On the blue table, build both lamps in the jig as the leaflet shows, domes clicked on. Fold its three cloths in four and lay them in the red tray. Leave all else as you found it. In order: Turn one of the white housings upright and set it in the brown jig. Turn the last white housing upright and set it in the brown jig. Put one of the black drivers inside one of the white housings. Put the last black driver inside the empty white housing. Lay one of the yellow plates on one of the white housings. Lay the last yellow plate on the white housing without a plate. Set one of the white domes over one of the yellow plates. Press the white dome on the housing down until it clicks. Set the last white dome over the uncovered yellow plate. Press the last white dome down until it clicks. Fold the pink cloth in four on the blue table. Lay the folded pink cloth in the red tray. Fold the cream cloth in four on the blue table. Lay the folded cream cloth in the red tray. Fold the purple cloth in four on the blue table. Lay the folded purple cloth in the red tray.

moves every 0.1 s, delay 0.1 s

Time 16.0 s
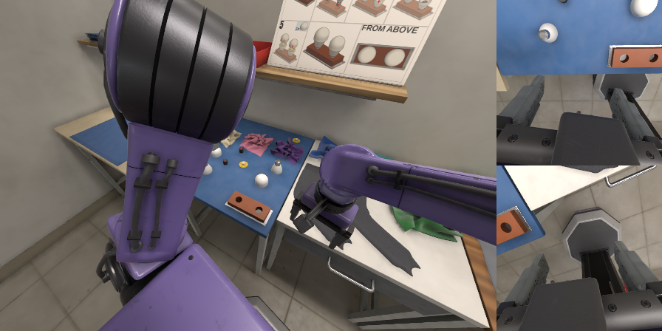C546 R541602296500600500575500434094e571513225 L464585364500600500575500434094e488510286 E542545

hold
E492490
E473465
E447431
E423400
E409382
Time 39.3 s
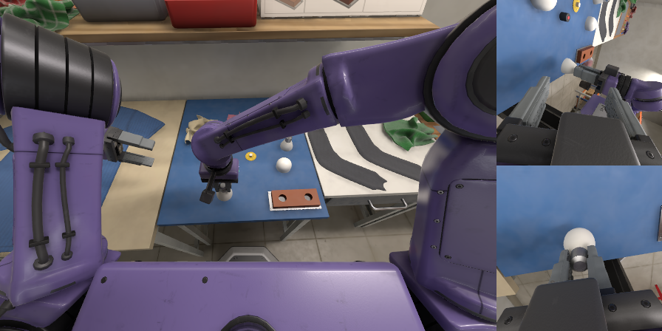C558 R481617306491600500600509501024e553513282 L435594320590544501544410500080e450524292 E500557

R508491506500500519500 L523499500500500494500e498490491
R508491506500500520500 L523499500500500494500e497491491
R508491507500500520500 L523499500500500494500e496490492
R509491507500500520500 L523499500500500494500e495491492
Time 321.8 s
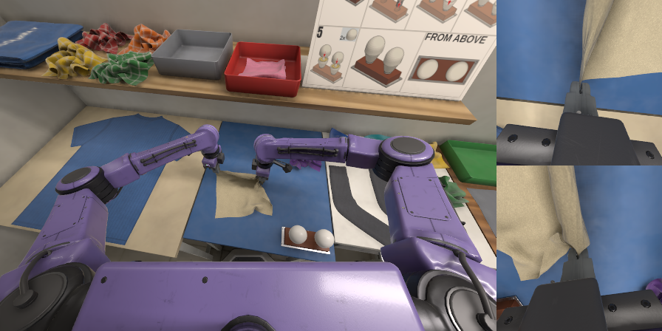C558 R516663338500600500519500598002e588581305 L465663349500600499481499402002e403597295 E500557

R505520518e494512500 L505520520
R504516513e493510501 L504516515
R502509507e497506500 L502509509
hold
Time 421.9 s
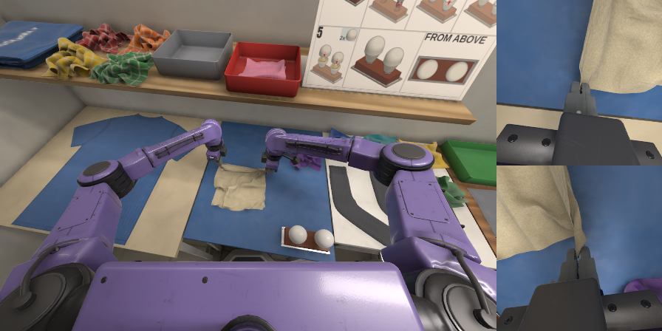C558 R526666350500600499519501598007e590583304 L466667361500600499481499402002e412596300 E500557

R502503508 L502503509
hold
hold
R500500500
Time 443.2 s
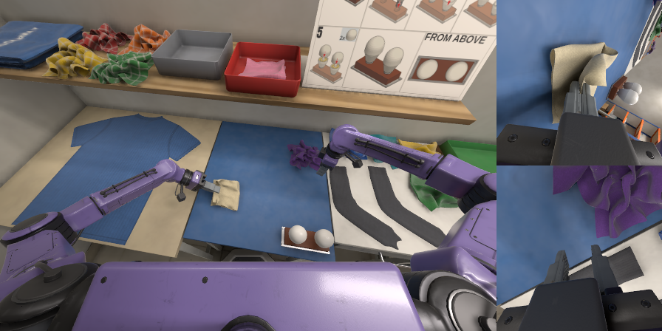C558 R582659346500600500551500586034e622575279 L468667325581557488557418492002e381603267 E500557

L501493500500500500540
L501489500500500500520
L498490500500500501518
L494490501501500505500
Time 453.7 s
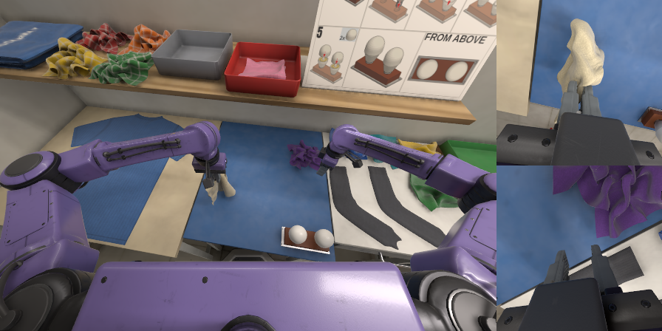C558 R582659346500600500551500586034e622575279 L471633321500600500600500496009e392578293 E500557

hold
hold
hold
hold
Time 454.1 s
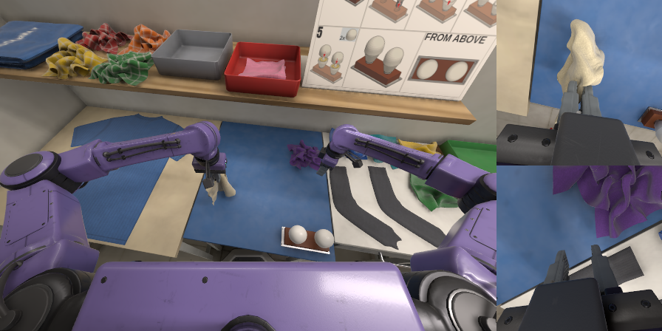C558 R582659346500600500551500586034e622575279 L471633321500600500600500496009e392578293 E500557

hold
hold
hold
hold
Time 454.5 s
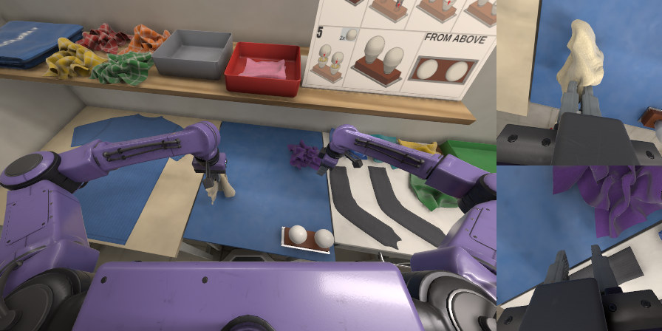C558 R582659346500600500551500586034e622575279 L471633321500600500600500496009e392578293 E500557

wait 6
L500501500
L501504501
L502508502
L504514503
L506519504
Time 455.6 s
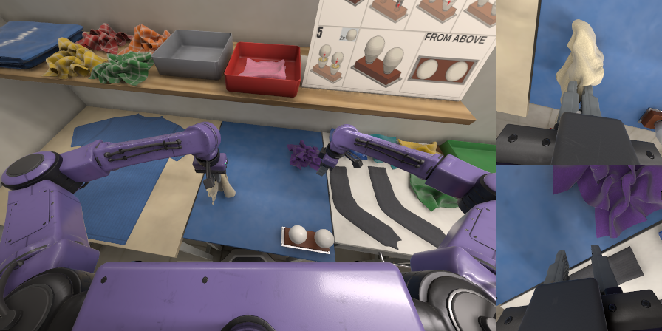C558 R582659346500600500551500586034e622575279 L472635321501600500600500496009e392579293 E500557

L510523504e509515505
L514524504500501500500e513517507
L519522502500502500500
L523519501500503500500
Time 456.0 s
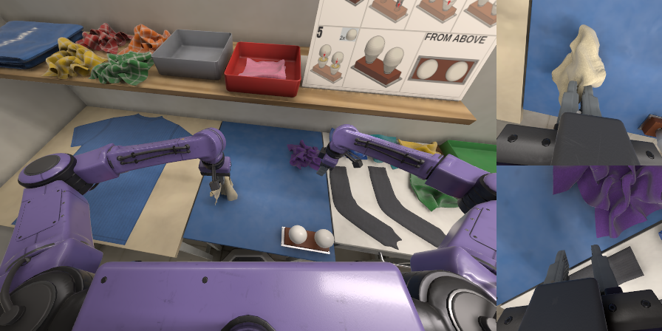C558 R582659346500600500551500586034e623575279 L475642323500600500600500496009e397584295 E500557

L527516498500503500500
L528514497501504500500e522511511
L529515496501504500500e523513510
L529516495501504499500
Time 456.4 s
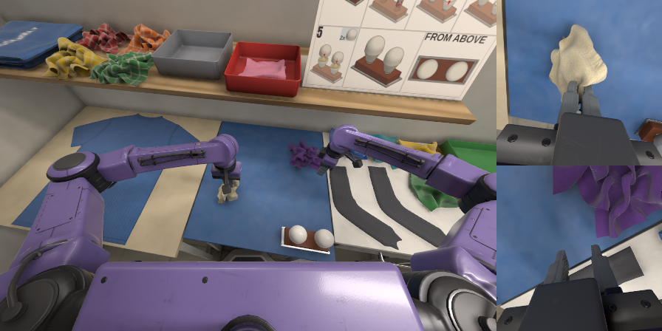C558 R582659346500600500551500586034e622575278 L483648323500600500600500492009e403586299 E500557

L528517495500503499500
L528518494500503500500
L527518494500503500500e525513506
L526519494500504500500e524515504
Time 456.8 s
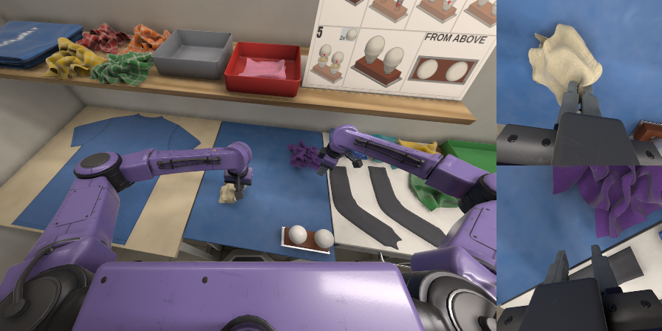C558 R582659346500600500551500586034e623575279 L494655321500600500599500487009e414591303 E500557

L525520494500504499500e523516502
L525520493500504500500e524514502
L526519493501503500500
L526518493501502500500
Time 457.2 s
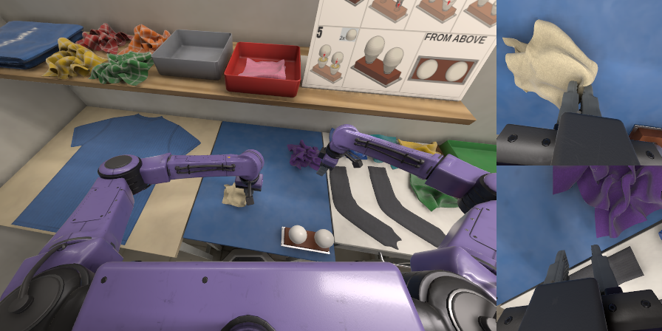C558 R582659346500600500551500586034e623575279 L504662318500600500599500483009e423597304 E500557

L525516493
L522513493500501499500
L518508495e516508499
L513506497
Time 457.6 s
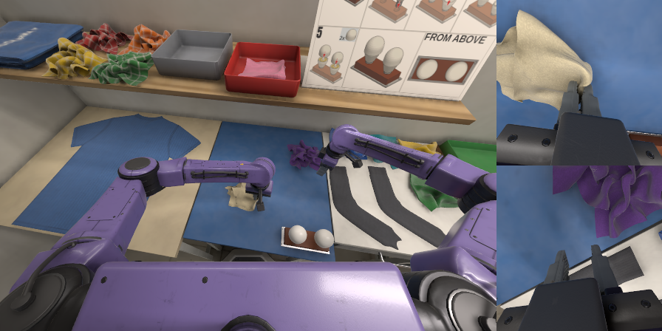C558 R582659346500600500551500586034e622575279 L512667316500600500598500481009e430599304 E500557

L508503498
hold
hold
hold
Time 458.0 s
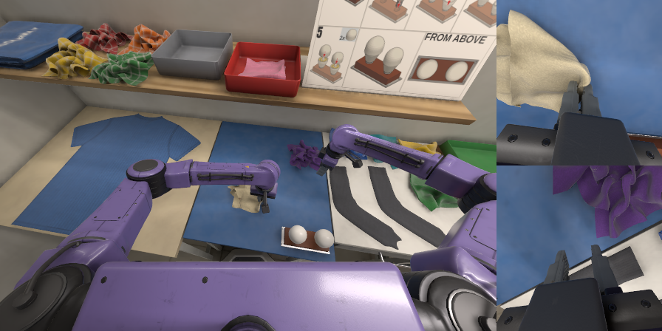C558 R582659346500600500551500586034e622575279 L515668316501600500598499481009e432600304 E500557

L502500499500500500523
L504500499
L506499499
L506497499
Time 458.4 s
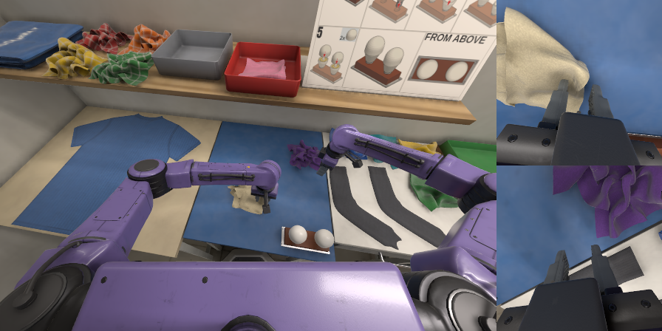C558 R582659346500600500551500586034e622575279 L516668315501600500598499481032e433600304 E500557

L504491499
R499500499500500499492 L502485499
R497499498500498499500 L499481500500502500500e498492503
R494499496500495500500 L496480501500504500503e495492503
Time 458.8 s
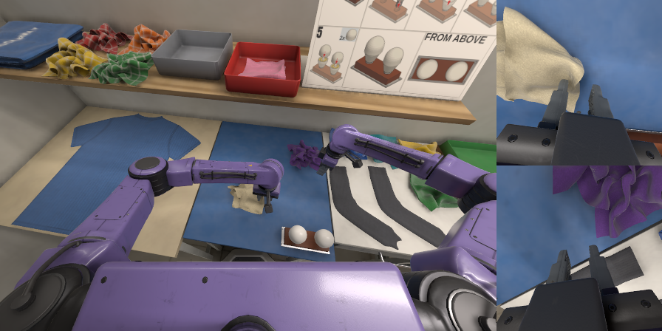C558 R582659346500600500551500586026e622575279 L517665315501600500598499481032e434599305 E500557

R490498494500491500500 L492478501500507500500e491491503
R486498492500488500500 L488476501500510500500e487488503
R482497490500484500500 L482478501500514500500e482490501
R479496488500482500500 L477484501500517500500e478493499
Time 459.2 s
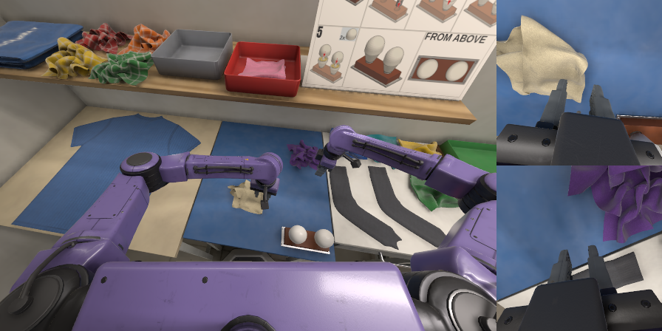C558 R577659343500600500539500592026e622575279 L513656315501600501595499470035e430594306 E500557

R479496487500480500500 L473491501500519500500e474498496
R478496487500480500500 L471496501500520501500e473501494
R478497487500480500500 L471498501500520501500
R478497487500480500500 L471498501500519501500
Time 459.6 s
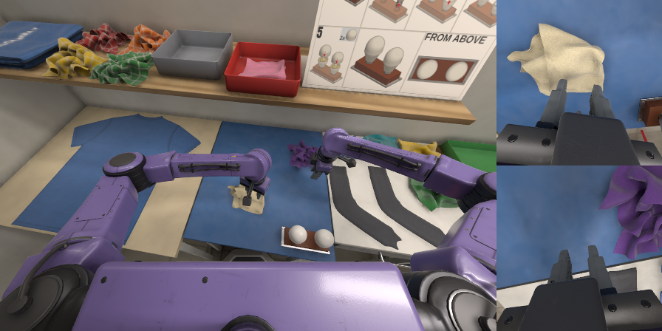C558 R570657339500600500515500599026e622575279 L504654316501600501585500448035e420594304 E500557

R478497487500480500500 L471498501500519500500
R478496487500480500500e497502504 L471498500500520500500e473500490
R478496487499481500500e497503504 L471498500500520500500e473502488
R478497487499481500500 L471498500500520501500e474501488
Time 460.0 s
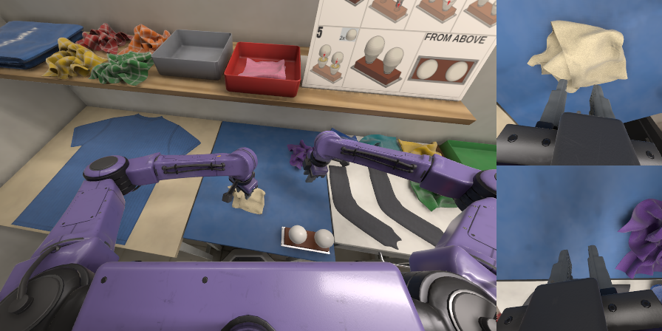C558 R562656334501600500491500600026e621575280 L494653316501600501570500429035e410594301 E500557

R478497488500481500500 L471497501500519501500e475500487
R478498487500480500500 L471498501500519501500
R477497488500480500500 L470498501500519500500
R476498488499480500500 L470499501500520500500
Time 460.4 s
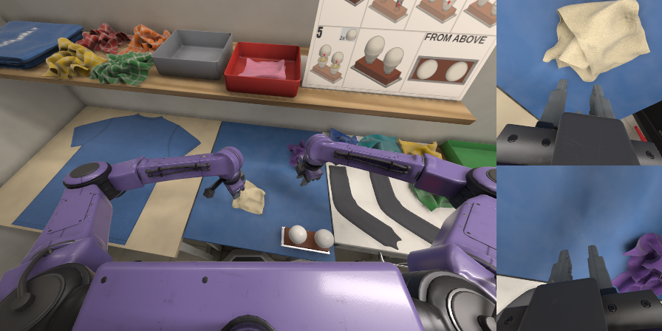C558 R554655330501600500468500595026e619575283 L483652316501600501552500414035e401594296 E500557

R475499489500480501500 L470500501500520500500e476499483
R475500489500480501500 L470501500500520501500e477500482
R475500490500480501500 L469502501500520501500e477499481
R475499490500480500500 L469502500500520501500e477498480
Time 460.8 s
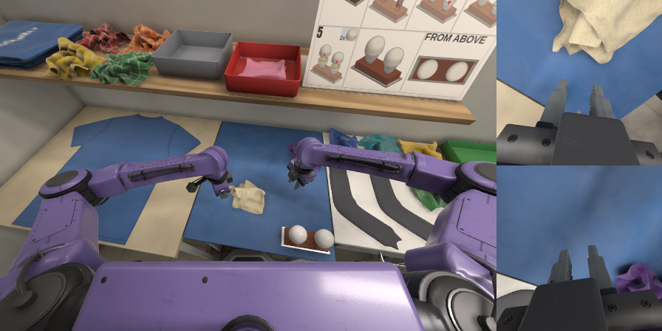C558 R546655326500600500445500584026e616576287 L473652316501600501529500404035e393593289 E500557

R474499490500480500500 L468503501500519500500e478498479
R474499490500481500500 L468503500500519500500e478498477
R474499490500481500500 L468503501500519500500
R475499490500480500500 L469503500500520501500
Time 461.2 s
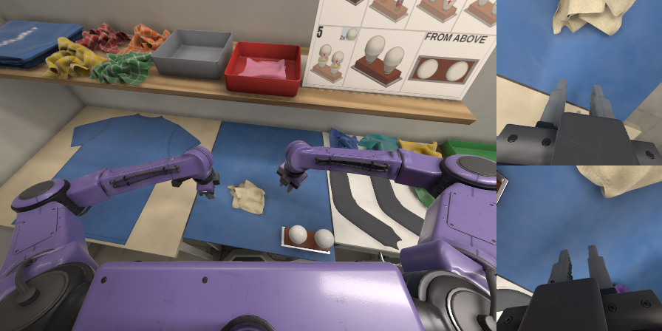C558 R537655323500600500427500568026e611577292 L461653317501600500506500400035e385592281 E500557

R475500490500480500500e484505513 L471503501500518501500
R475500490500480500500e485506512 L475502500500516500500
R474500490500481500500 L480502501500512500500
R474499489500480500500 L485501500500509500500
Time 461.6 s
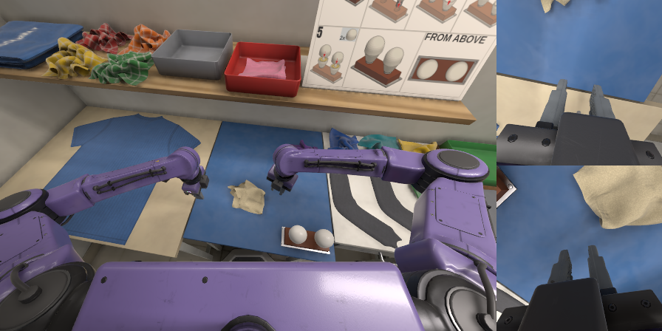C558 R528654319500600500413500549026e605578296 L452654317501600500485500401035e379590275 E500557

R474499489500480500500 L492501500500505500500
R475500490500480500500 L497500500
R476501491500480501500e482506510
R477501492499480501500e482507509
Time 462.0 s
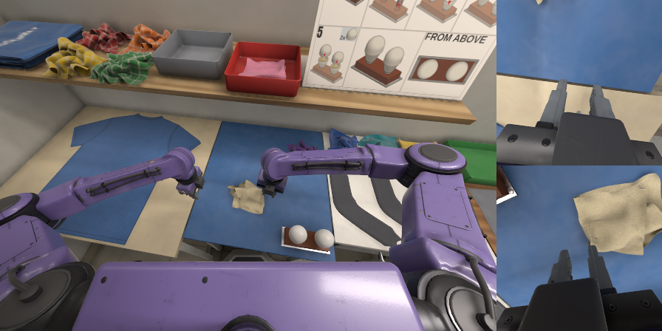C558 R519654315501600500403501526026e599579301 L450654317501600500481500402035e378589273 E500557

R478502493499481501500e483508508
R480503495500481500500e483506508
R481504495500480500500e483508507
R481504495500480500500
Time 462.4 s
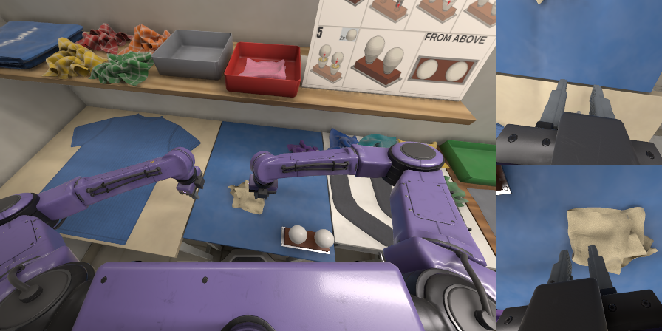C558 R512655313500600500400500505026e594581303 L450654317501600500481500402035e378589273 E500557

R481504496500480500500
R482504496500481500500
R482504496500481500500
R481504495500480501500e484508504
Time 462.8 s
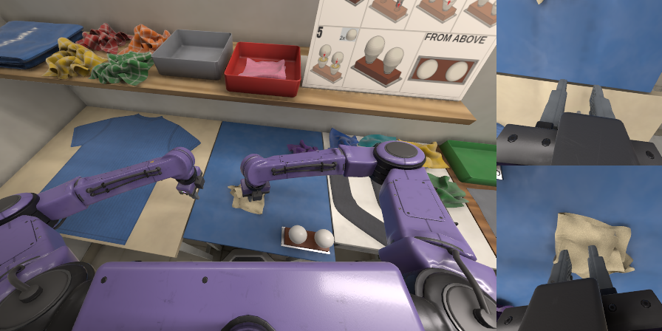C558 R505657312501600500402501478026e586583306 L450654317501600500481500402035e378589273 E500557

R481504495500480501500e484510503
R482504496500480501500e483509503
R483504496501482500500e484507503
R485504497501484500500e487507502
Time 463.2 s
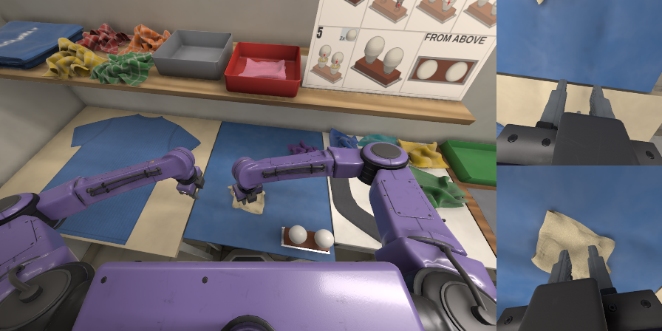C558 R499658310500600499409500458026e582586307 L450654317501600500481500402035e378589273 E500557

R488503497500488500500
R491502498500491500500
hold
hold
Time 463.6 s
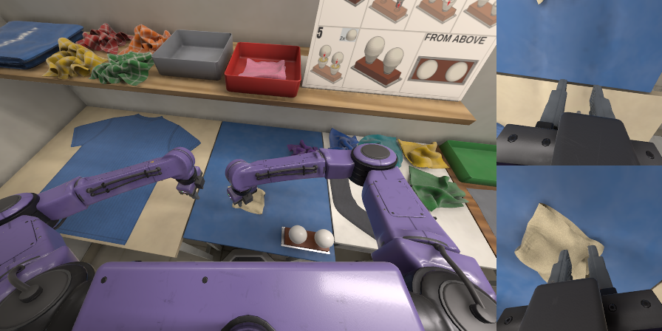C558 R495659309501600500417500445026e577588307 L450654317501600500481500402035e378589273 E500557

hold
R495508504498500503500
R490516508497500505500
R491522508496500506500
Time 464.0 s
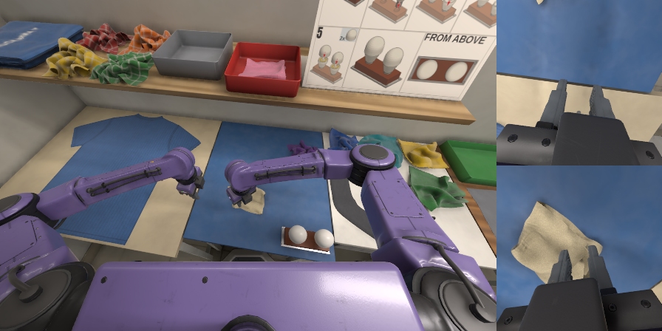C558 R494661310499600499417499444026e577588307 L450654317501600500481500402035e378589273 E500557

R495520505497500506500
R500517502498500504500
R501513500e502511496
R500509500e500509497
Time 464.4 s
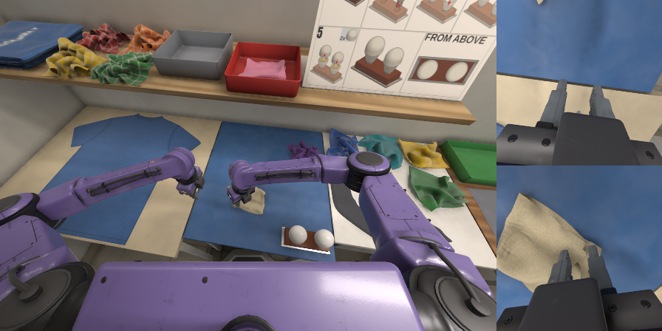C558 R492668312493600495418492444026e577594305 L450654317501600500481500402035e378589273 E500557

R499507499
hold
hold
hold
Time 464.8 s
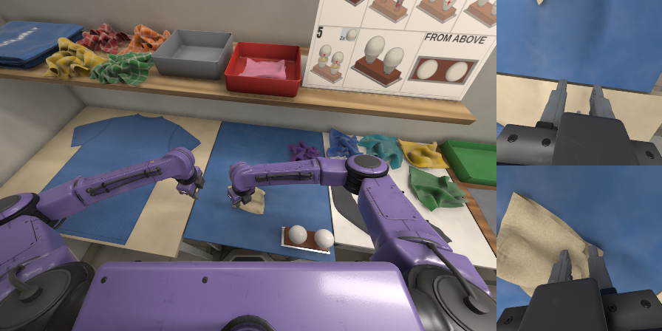C558 R492669312493600496418492444026e577596305 L450654317501600500481501402035e378589273 E500557

hold
R501503500
R500503500499500500497
R501504500
R500504499499500500497
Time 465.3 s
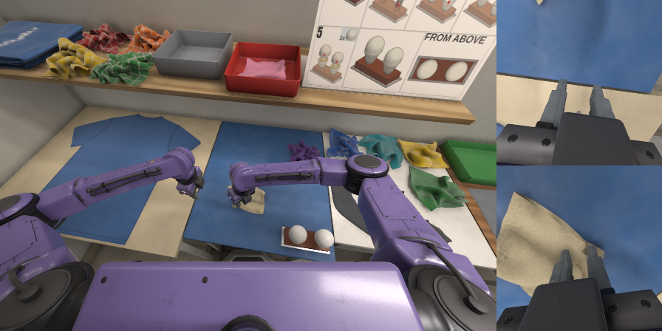C558 R492670312493600496418492444023e577596305 L450654317501600500481500402035e378589273 E500557

hold
R500502500
hold
R500501500500500500497
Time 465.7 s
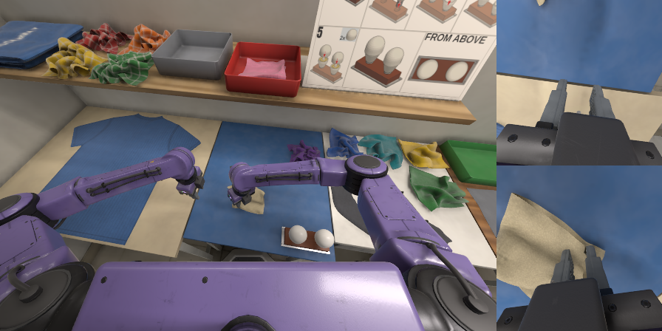C558 R492670312493600495418491444021e577596305 L450654317501600500481500402035e378589273 E500557

hold
R500501500500500500497
hold
hold
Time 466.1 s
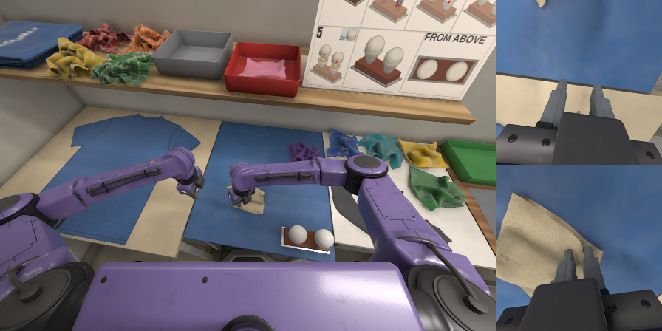C558 R492670312493600495418491444015e577596305 L450654317501600500481500402035e378589273 E500557

hold
R500501499500500500497
hold
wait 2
R500500500499500500497
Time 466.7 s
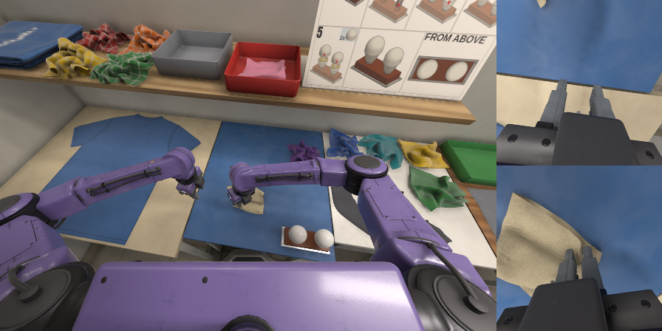C558 R492670312493600495418491444012e577596305 L450654317501600500481500402035e378589273 E500557

hold
R500500500500500500497
hold
hold
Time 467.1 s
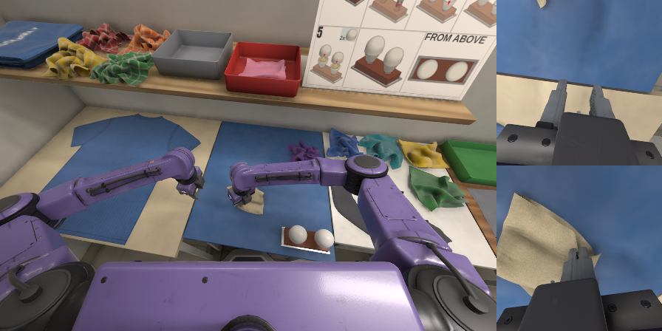C558 R492670312493600495418491444002e577596305 L450654317501600500481500402035e378589273 E500557

hold
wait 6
R501497500501501498500
R503493501501502497500
R504488501502504496500
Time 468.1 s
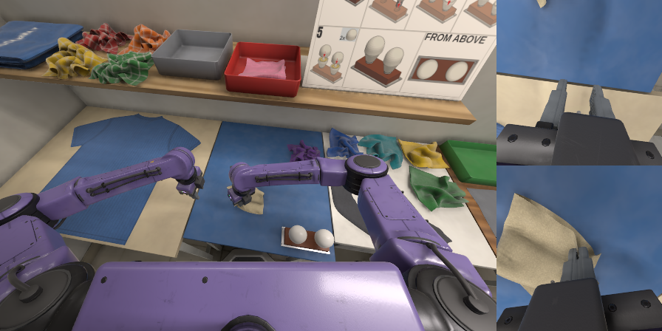C558 R492670312494600496417493445002e577595305 L450654317501600500481500402035e378589273 E500557

R506485502503506495500
R506485501503508495500
R507485501502509496500e501489503
R507486502501510498500e505492501
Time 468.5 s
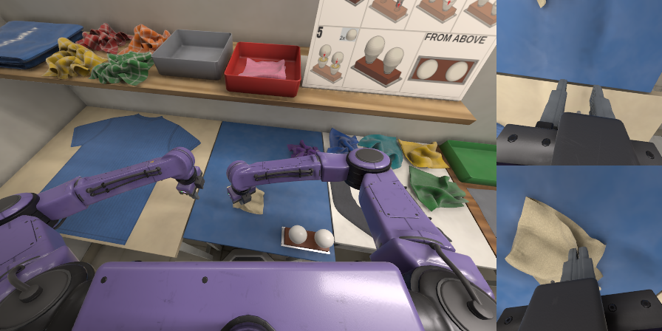C558 R494665312500600499412499452002e576590307 L450654317501600500481500402035e378589273 E500557

R507487502500511499500
R507488501500511500500
R507488501500511500500
R506490501500509500500
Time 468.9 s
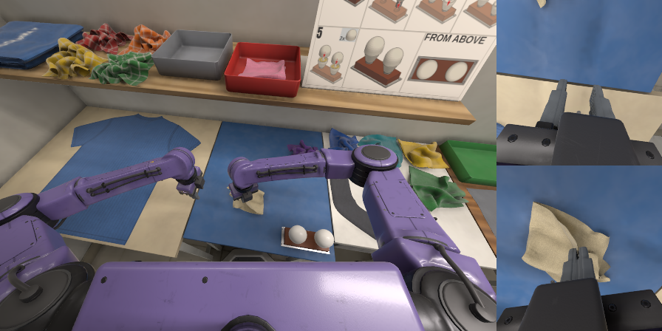C558 R496661313500600500407500463002e578588307 L450654317501600500481500402035e378589273 E500557

R504492501500507500500
R502496500500504500500
R501498500
hold
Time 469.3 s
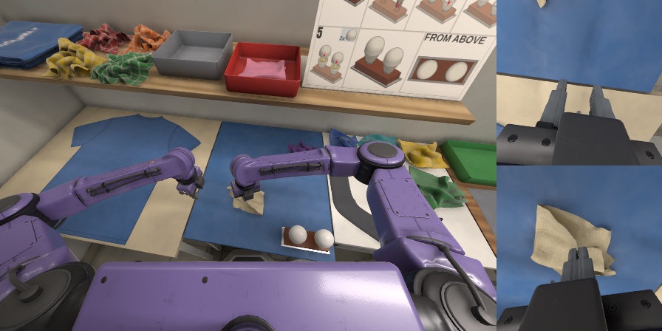C558 R498658313500600500405500470002e580586307 L450654317501600500481500402035e378589273 E500557

hold
R502499500500502500500
R504498500500505500500
R506495500500509500500
R508494500500512500500e507495499
R510492500500516500500e510495498
